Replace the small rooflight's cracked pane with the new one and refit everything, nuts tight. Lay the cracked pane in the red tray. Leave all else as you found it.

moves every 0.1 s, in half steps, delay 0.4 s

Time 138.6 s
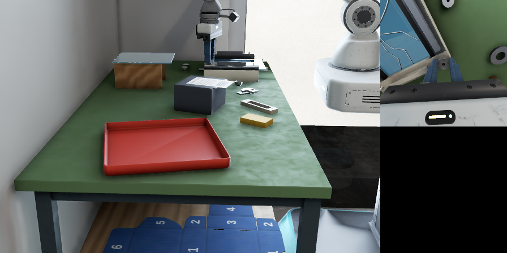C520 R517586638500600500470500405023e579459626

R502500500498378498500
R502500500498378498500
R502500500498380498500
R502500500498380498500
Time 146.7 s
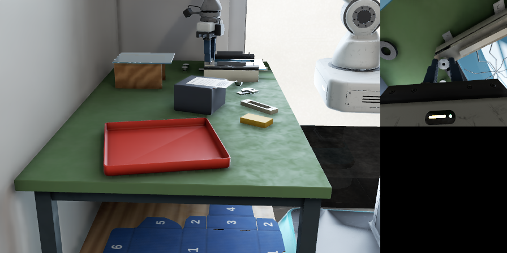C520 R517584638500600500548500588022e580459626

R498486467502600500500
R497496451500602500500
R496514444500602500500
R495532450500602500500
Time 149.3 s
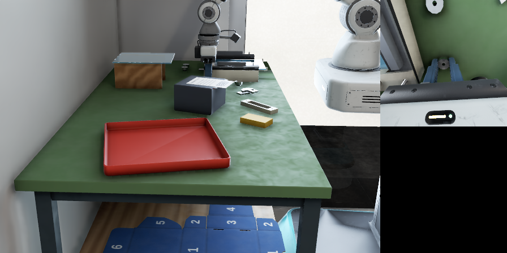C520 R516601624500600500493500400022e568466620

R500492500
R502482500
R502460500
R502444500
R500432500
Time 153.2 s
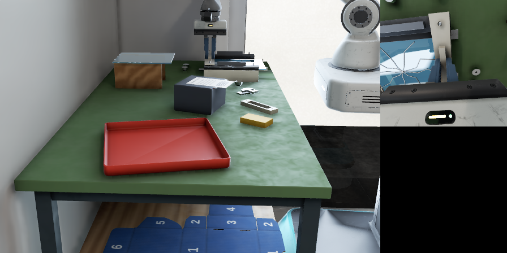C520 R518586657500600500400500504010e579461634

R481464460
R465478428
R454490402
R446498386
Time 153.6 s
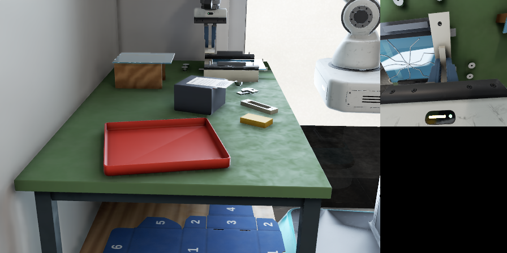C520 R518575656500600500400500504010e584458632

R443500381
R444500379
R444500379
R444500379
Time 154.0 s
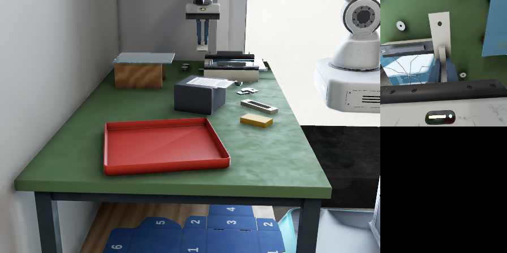C520 R511571643500600500400500504010e583457626

R444500379
R444500379
R442500379
R443502381
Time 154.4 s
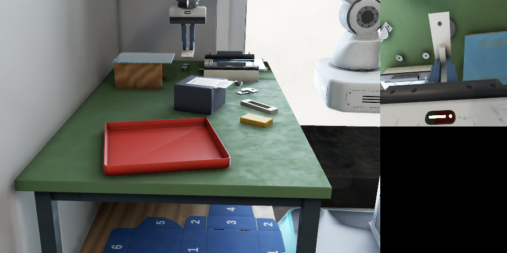C520 R497571614500600500400500504010e576461616

R445506384
R454520402
R464534424
R478550455
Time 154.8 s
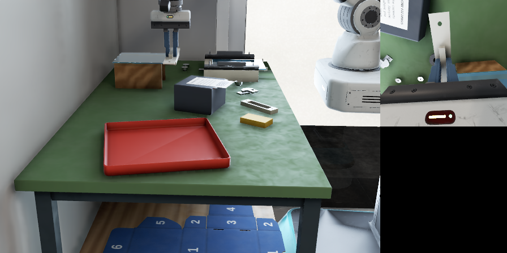C520 R485571589500600500400500504010e567468605

R492558480
R498564498
R500564502
R502564502
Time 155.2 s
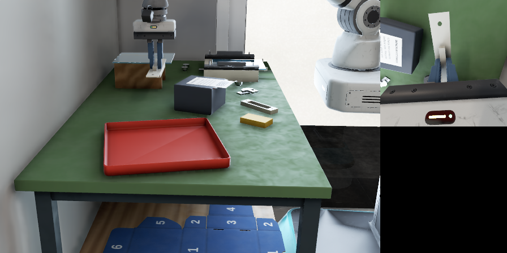C520 R476577569500600500400500504010e558479594

R502558500
R502544500
R500528500
R500512500
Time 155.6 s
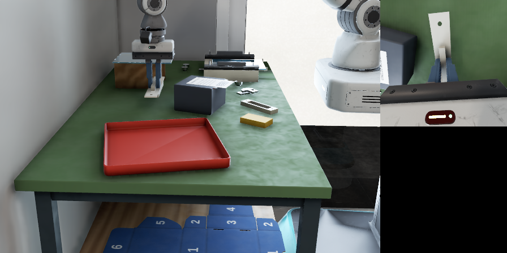C520 R475589568500600500400500504010e553486592

hold
hold
R498500500
hold
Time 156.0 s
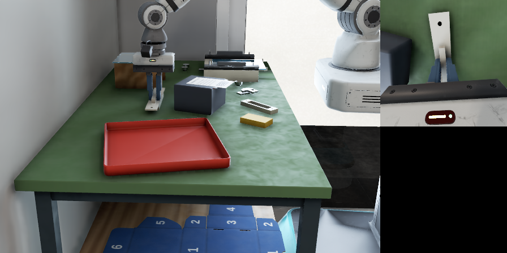C520 R475598568500600500400500504010e551490591

hold
hold
R500498500
hold
hold
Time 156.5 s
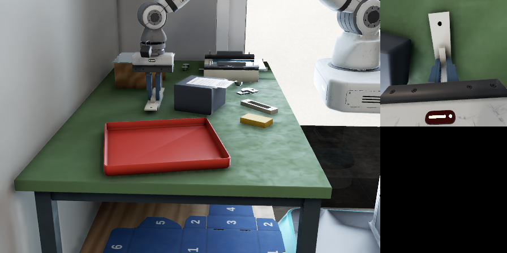C520 R475598568500600500400500504010e551490591

hold
hold
R500500500500500500519
hold
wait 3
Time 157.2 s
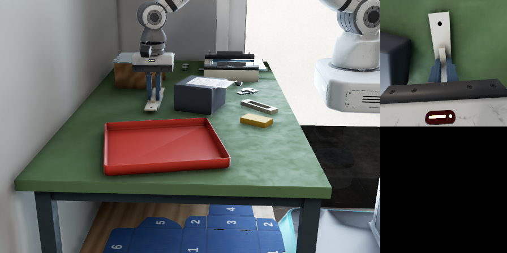C520 R475598568500600500400500504010e551490591

hold
hold
hold
R502494500
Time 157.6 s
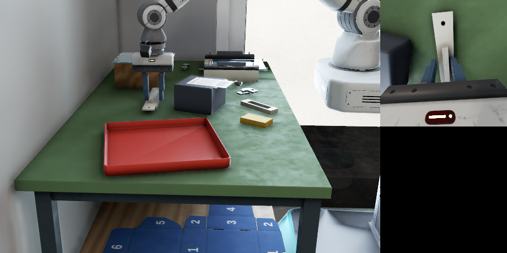C520 R475598568500600500400500504029e551490591

R507486505500496500500
R517464517500488500500
R528444534500476500500
R548432556500460500500
R565434575500446500500
R577446588500440498500
R582462595500436498500
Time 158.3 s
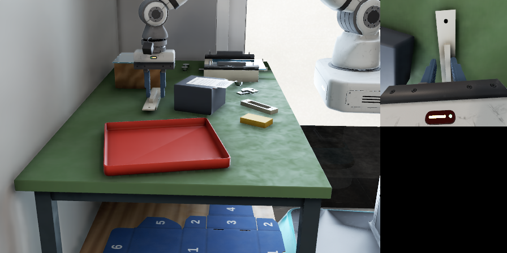C520 R477594569500600500400500500029e552487592

R587480600500436498500
R588490602500436500500
R590494605500436500500
R590496605500434498500
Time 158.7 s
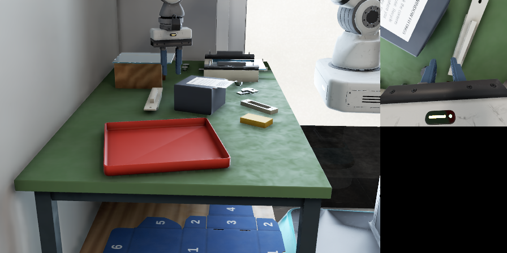C520 R489581584500600500406499466029e564471600

R590496605500434498500
R588498602500436498500
R587498600502438500500
R580502593502442500500
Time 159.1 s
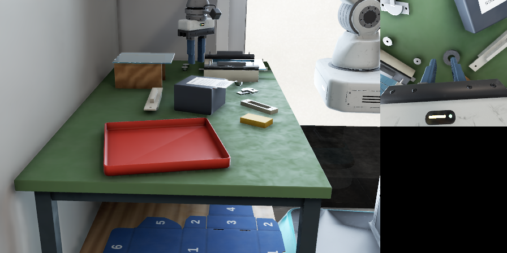C520 R508578605499600500432499427029e578459611

R562514573500456498500
R540528548500470498500
R518540524
R507544507
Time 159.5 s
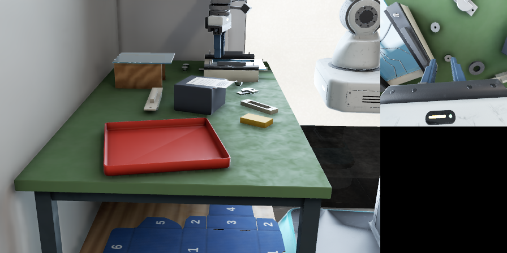C520 R526578627499600500472499404029e590453620

R500536500
R498524500500500500478
R500510500
hold
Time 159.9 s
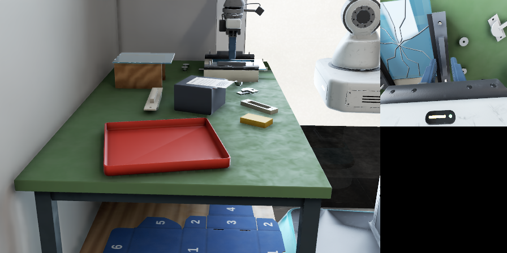C520 R536583638500600500496500400029e592452624

R500502500
hold
hold
R500502500500500500497
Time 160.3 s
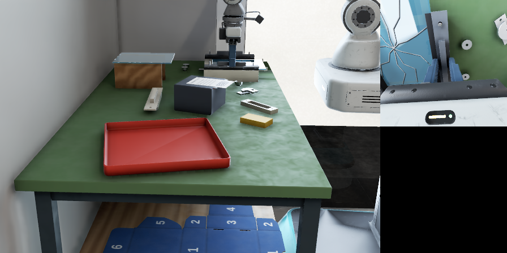C520 R536588638500600500496500400022e588454625

R500502500502500500497
R500502500502500500497
R500502500500500500497
R500502500500500500497
R498502500500500500497
R498502500500500500497
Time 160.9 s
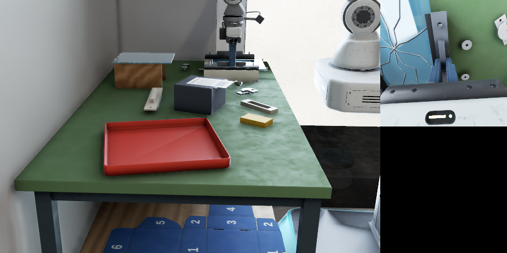C520 R536588638500600500496500400010e588454625

R500502502500500500497
R500502502500500500497
R500502500500500500497
R500500500500500500497
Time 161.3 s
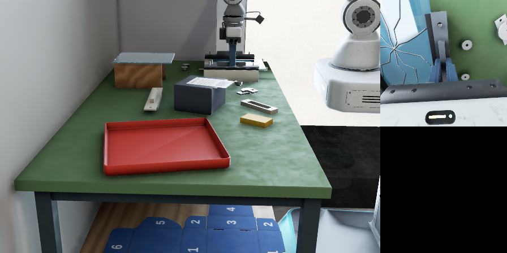C520 R536588638500600500496500400010e588454625

R500494500502500500497
R500484500502500500497
R500468500500500500497
R500458500500502500497
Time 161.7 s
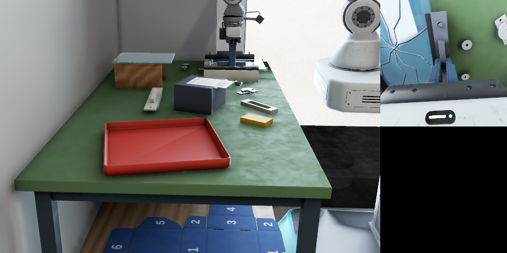C520 R536588638500600500496500400010e588454625

R497454493500510500497
R495458483500524500497
R491472462500552500497
R486486442500580498497
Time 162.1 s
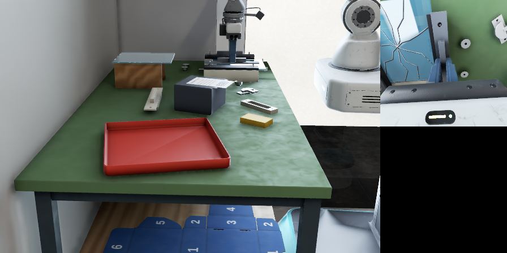C520 R536585638500600500496500400010e591453625

R483496430500600500497
R482500423500610500497
R482502421500612500497
R482504423500610500497
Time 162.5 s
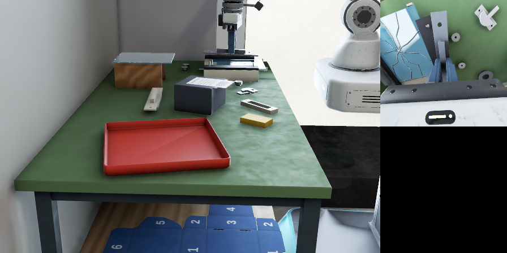C520 R535577634500600500476500403010e597450622

R484512432500598500497
R488520447500580502497
R492538466500550502497
R499554485500524500497
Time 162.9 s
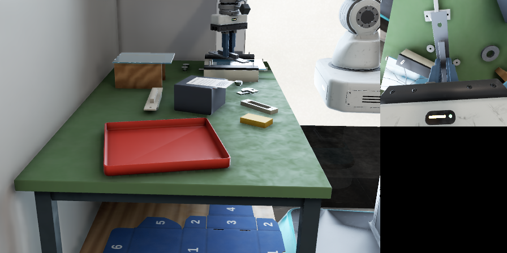C520 R531577616500600500411501454010e594451616

R501564496
R500566500
R500564500
R500560500500500500497
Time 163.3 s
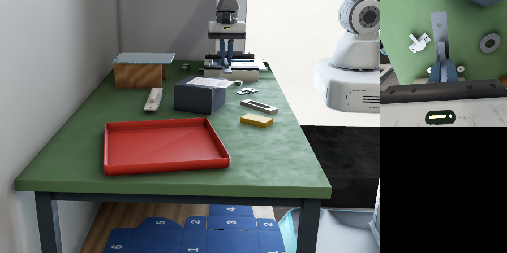C520 R528583606500600500400500502010e589453611

R502544500500500500497
R502528500500500500497
R502512500
R502512500
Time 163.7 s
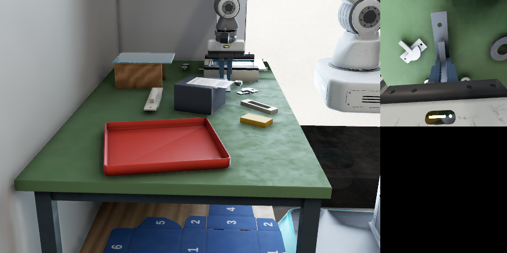C520 R528597606500600500400500503010e579459610

hold
hold
R498500500500500500500
hold
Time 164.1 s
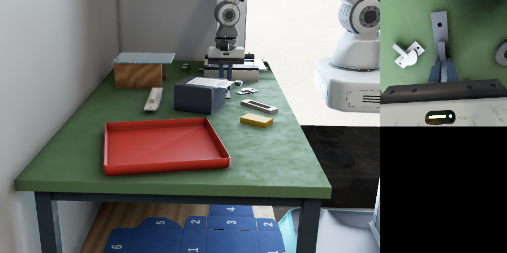C520 R528601606500600500400500504010e574462610

hold
R502500500
R502500500500500500520
hold
hold
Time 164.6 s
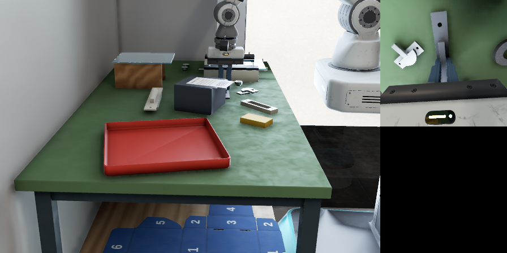C520 R528601606500600500400500504010e574462610

hold
hold
hold
hold
hold
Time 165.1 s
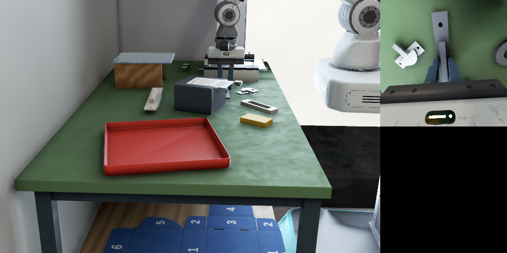C520 R528601606500600500400500504023e574462610

R500496500
R502490502500498500500
R504472509500488500500
R506456520500472498521
R507446536500446500500
R511444551498424500500
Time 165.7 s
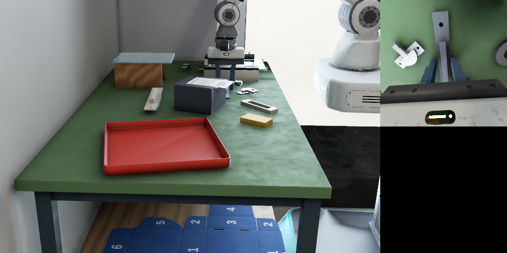C520 R528601606500600500400500504030e574462610

R515446562498408500500
R514452568500400500500
R515464572500398500500
R518478577500398498500
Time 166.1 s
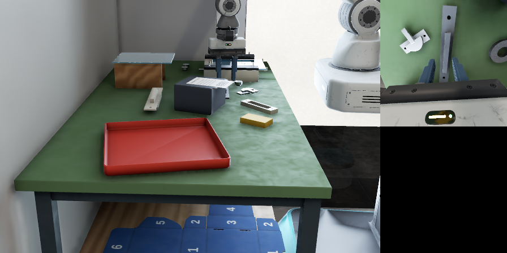C520 R529594609500600500401500489035e581457612

R516494574500404498500
R516506566500416500500
R509520547500442500500
R507532528502466500500
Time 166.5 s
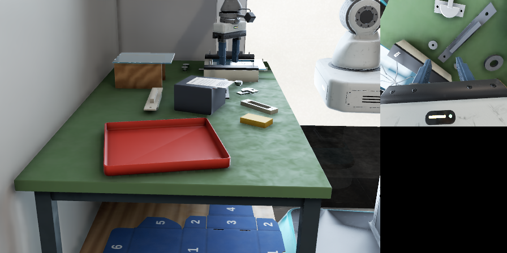C520 R532583622500600500429499429051e591452619

R502540511502484500500
R502540502
R500532500
R500520500500500500481
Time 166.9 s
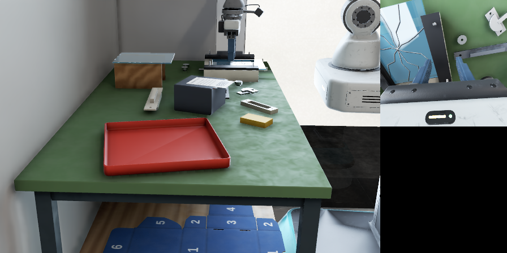C520 R535583637500600499489499401051e592453625

R500508500
hold
hold
hold
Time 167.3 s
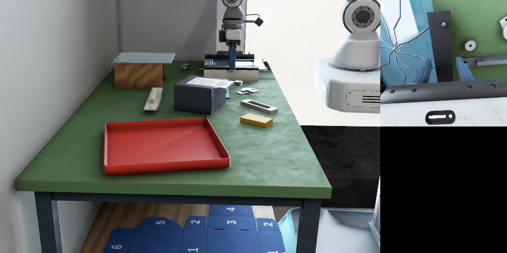C520 R536591639500600500496500400051e586456627

hold
hold
R502506500500500500495
hold
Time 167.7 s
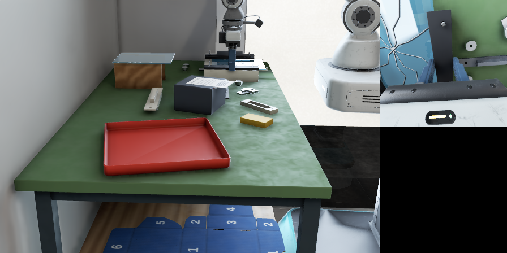C520 R536592639500600500496500400037e585456627

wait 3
R500498500
R500490500
R500472500
R500458500
R498450502
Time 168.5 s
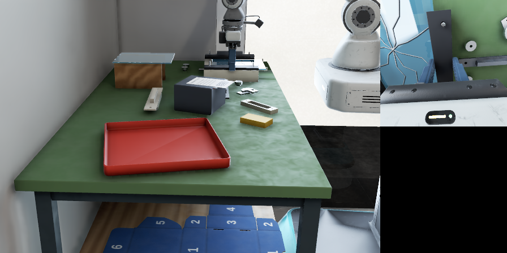C520 R536592639500600500497500400036e585456627

R493452507
R479462526
R460476549
R437490574
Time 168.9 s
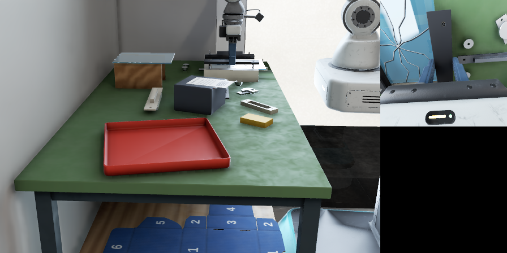C520 R536586639500600500497500400036e589454626

R422500591
R416504598
R416506600
R416504600
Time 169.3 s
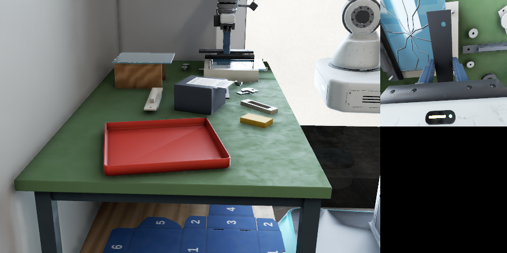C520 R530578646500600500497500400036e592453627

R414504602
R414504602
R416508598
R422520591
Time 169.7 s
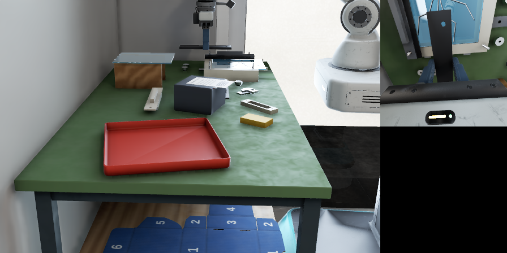C520 R514579664500600500497500400036e580461637

R430538580
R448564561
R466582540
R482582519
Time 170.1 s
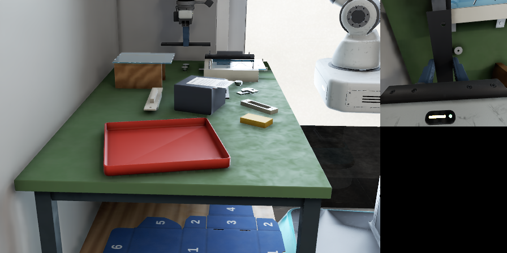C520 R495580688500600500497500400036e567475649

R493570505
R500548500
R502528498500500500500
R500516500
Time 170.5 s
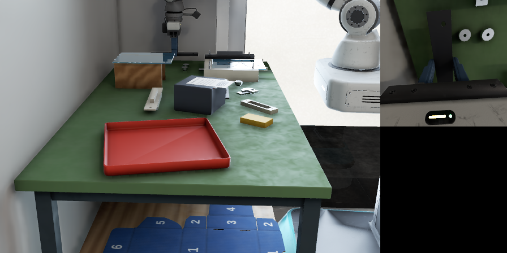C520 R485592699500600500497500400036e557493658

hold
hold
R498502502
R498502502500500500500
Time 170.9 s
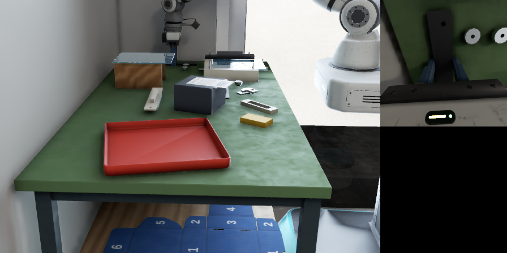C520 R484601700500600500497500400036e555499660

hold
hold
R500500500
hold
hold
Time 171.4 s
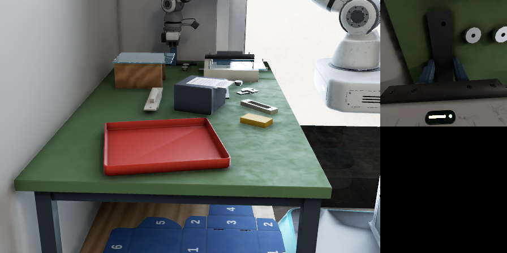C520 R484601700500600500497500400036e555499660

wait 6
R500500500500500500515
hold
hold
hold
hold
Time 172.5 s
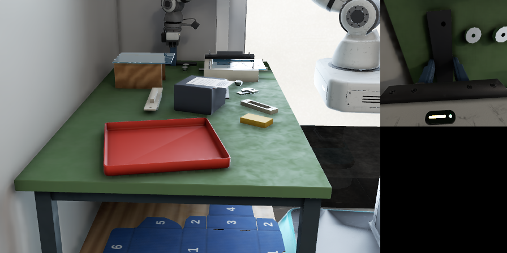C520 R484601700500600500497500400036e555498660

hold
R502498498
R507494497
R522472494
R539448489500500498479
R563430481
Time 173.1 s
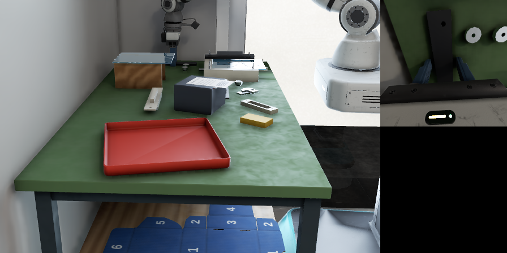C520 R484601700500600500497500400051e555499660

R584428475
R601436470
R610446468
R615464465498500500500
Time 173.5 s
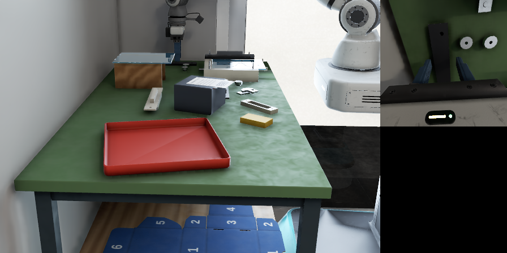C520 R488596699500600500497500400051e558492658

R619476465
R617486465
R604494469
R575512478
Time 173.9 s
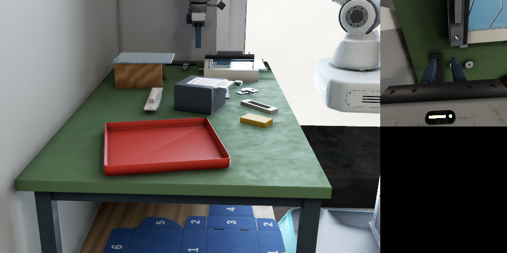C520 R511582692500600501497501400030e573472652

R545528486
R520538494
R507540497
R500534500
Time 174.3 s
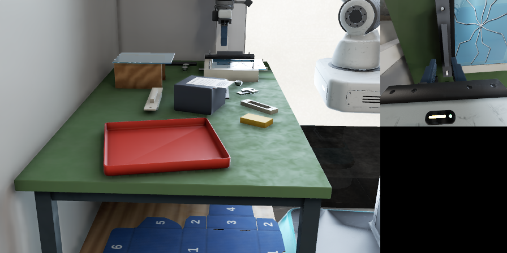C520 R534580685499600500497500400030e588459646

R500522502500502500477
R500510500
hold
hold
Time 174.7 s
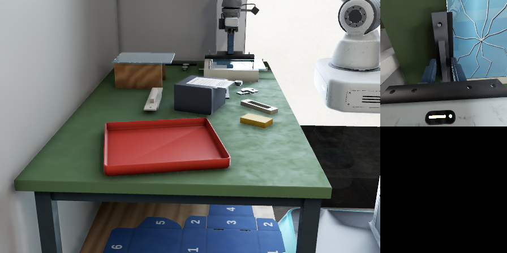C520 R538588684500600500497500400030e588460647

hold
hold
hold
hold
